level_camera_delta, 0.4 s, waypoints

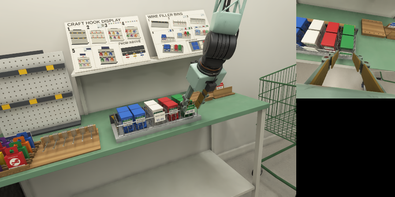R 169 328 805, -18 82 55, 95 0 32, 63. Base. Camera 425, -4 32 95, 99 12 0

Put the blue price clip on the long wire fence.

R504445495 B500500500
